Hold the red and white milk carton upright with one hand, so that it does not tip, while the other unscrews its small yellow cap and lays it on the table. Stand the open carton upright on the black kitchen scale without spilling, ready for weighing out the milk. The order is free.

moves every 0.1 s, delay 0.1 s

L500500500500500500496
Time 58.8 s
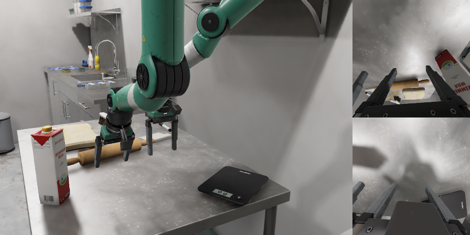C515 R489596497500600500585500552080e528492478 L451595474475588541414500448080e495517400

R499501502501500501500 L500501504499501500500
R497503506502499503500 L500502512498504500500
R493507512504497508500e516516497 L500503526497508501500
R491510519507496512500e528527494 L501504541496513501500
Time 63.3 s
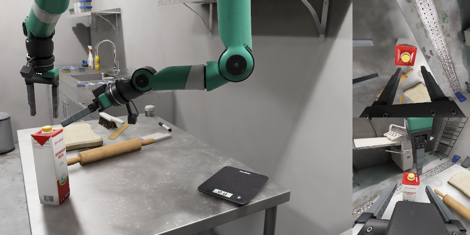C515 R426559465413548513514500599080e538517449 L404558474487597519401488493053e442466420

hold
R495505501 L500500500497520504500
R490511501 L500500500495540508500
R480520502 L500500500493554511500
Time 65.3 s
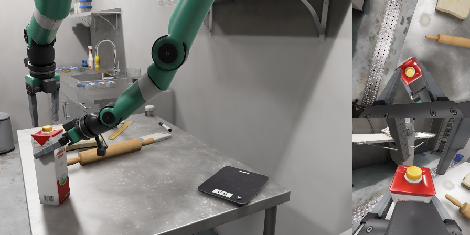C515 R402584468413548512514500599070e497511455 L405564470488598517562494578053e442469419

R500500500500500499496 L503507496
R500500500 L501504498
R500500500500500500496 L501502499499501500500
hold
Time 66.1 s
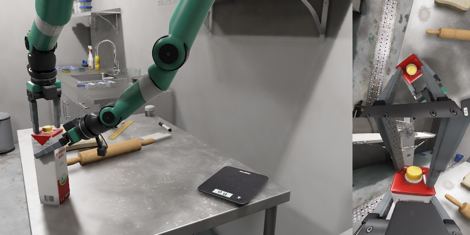C515 R402584468413548513514500599067e498511455 L407567468488598516566496575053e443471418

L500500500501500500460
L500500501501499500460
L499499501500499500467
hold
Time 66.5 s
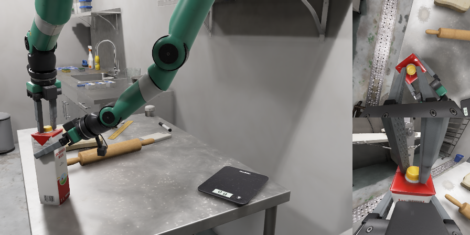C515 R402584468413548512514500599067e498511455 L407567468489598516566495575027e443470418

L499500500500498500500
L499500500502487498500
L500500500504472496500
L500500500506455493500
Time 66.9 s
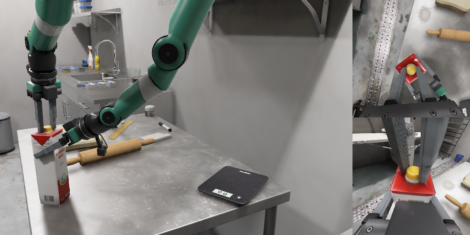C515 R402584468413548512514500599067e498511455 L407567468488598516559494580026e443471418

R501500500499500500506 L500500501507443490500
L500500501509437488500
L501500502510434488500
L499500502510434489500
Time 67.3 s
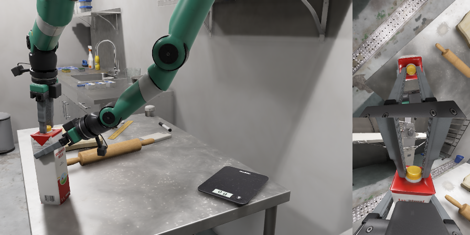C515 R402584468413548512513498599067e498511455 L407567467488598514504486599027e444472418

L498501502510434489500
L498501502510434490500
L497501501510434491500
L497501501509434491500
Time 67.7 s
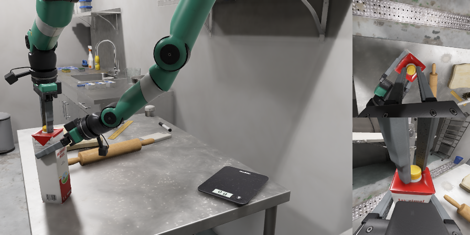C515 R402584469413547513513497599067e499511455 L407567468490598515429482568027e443472418

L497502501509434491500
L497502500508434491500
L498502499508434490500
L500502498508434489500
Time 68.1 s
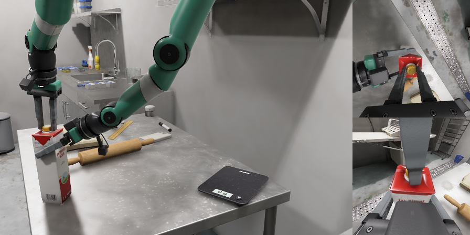C515 R402584469413548512513498599067e498511455 L407566468488598516402491482027e443471418

L501502498508434489500
L502502498508435488500
L502502498509435487500
L501502499510435487500
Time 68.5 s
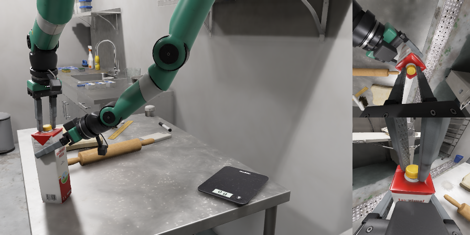C515 R402584469413548513514498599067e498511455 L406566468486598515438503422027e443470419

L501502500510434487500
L501502500510434488500
R499501498497501500500 L501502501511434488500
L499502502511434489500
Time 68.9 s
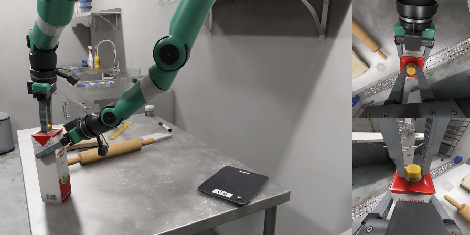C515 R402584469413547513513497599067e499511455 L407566467488598513515515402026e444472418

L498502502511434490500
L498502503510434490500
L498503502510434491500
L501504499509434489500
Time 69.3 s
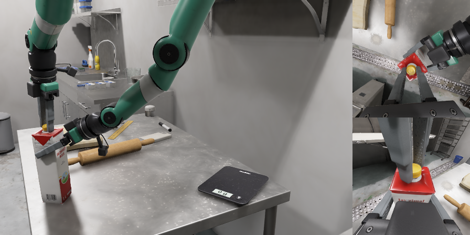C515 R402584469413548513514499599067e498511455 L407566468488598515583518447026e443470418

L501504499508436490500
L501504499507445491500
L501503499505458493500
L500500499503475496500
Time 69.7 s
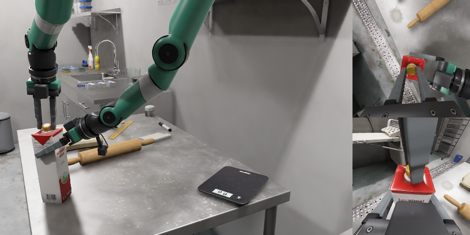C515 R402584469413548513514499599067e498511455 L407566468488598516595507530026e443471418

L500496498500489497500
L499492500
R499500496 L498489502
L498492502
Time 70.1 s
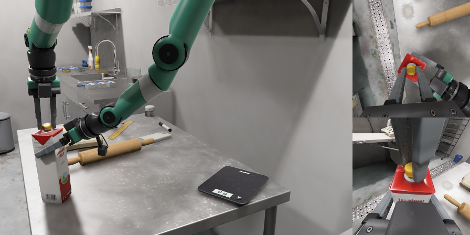C515 R402584469413548513514499599067e498511455 L406565468489598515590503544027e442469419

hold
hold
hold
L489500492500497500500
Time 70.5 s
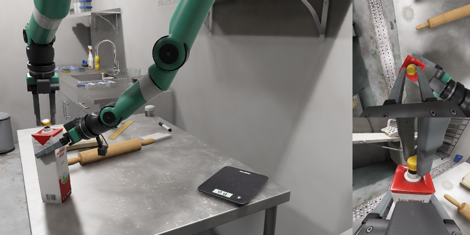C515 R402584469413548513514499599067e498511455 L406563469489598515590503544028e442468419

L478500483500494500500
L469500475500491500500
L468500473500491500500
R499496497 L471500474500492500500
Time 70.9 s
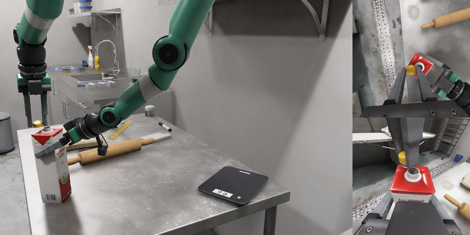C515 R402584469413548513514499599067e498511455 L400563464489598514587503549028e439468416

R500490497 L476501478500493500500
R508481500499501500500 L487506485
R518474507500502501500 L496512492500498501500
R534475511501504501500 L507522496
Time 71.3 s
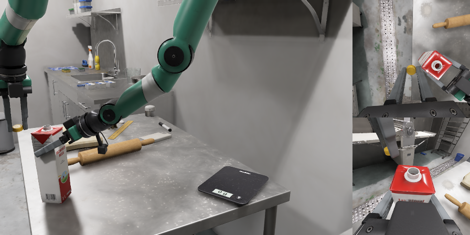C515 R403581469414549513515500599067e508514454 L391564455488598514582502557026e434470411

R544475513501505501500 L514530497500502501500
R548478515501506502500 L522540495501503501500
R549482516500506502500 L528546494501504502500e522539488
R547488516500506502500 L532546491502504502500e531551480
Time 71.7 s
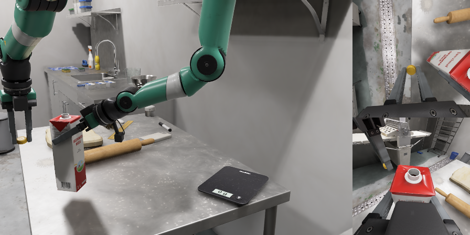C515 R417574472415550517520500598067e524517451 L395573454487598514583503556026e438479409

R545490516500507502500 L534542489502504502500e535553474
R545491516501508502500 L537538485502504501500e537550470
R547491516501509502500 L540537482502505501500
R550491517501510501500 L544536478502505501500
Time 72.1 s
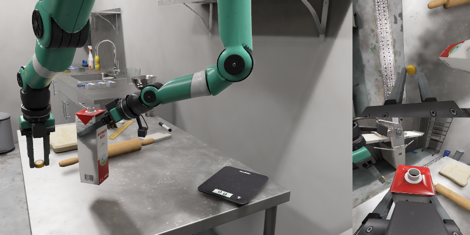C515 R436571479417549525529500596067e544516446 L409591449486598517586504551026e453500398

R552492517500511501500 L546533474502506501500
R553493518500512501500 L546528470502505502500
R553493518501514501500 L546524467502505501500
R553493518501515501500 L545519465502505501500
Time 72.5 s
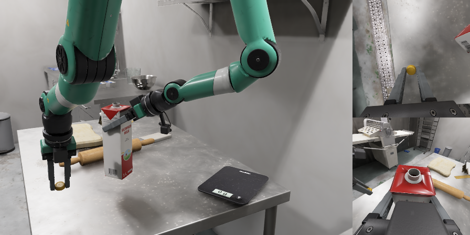C515 R453569484420549535540500592067e553513440 L424601441486597519589504546026e464510388

R552494518501516501500 L543514464502505501500
R547495517500516501500 L538508465501505501500
R540496515500515501500 L532505469501504501500
R529496511500512501500 L523502477
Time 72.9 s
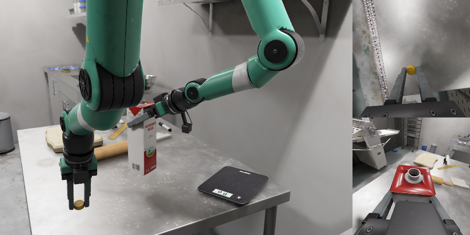C515 R474568490429549551558500581067e561506427 L442607426486596522592505540026e480517367

R520497508501508501500 L515501485501502500500
R511498505 L508500492
R504498503501502501500
hold
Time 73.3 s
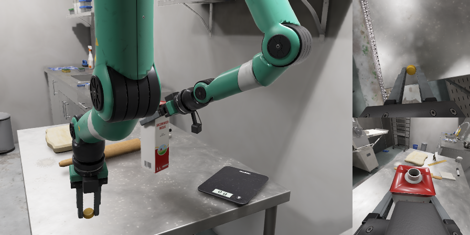C515 R480567492434549557566500576067e560505423 L447607421486596524593505537026e483517362

hold
hold
hold
hold
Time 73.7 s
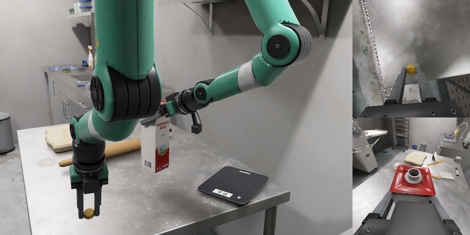C515 R480567493434548558566500575067e560505423 L447607421486596524593504537026e484517362

L500500501
hold
hold
L500500501
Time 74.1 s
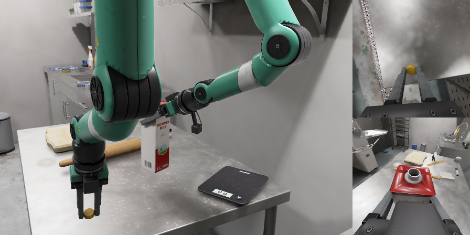C515 R480567493434548558566500575067e560505423 L447607421486596524593504537026e484517362

B499499496
B497497485
B494493470
B490490455
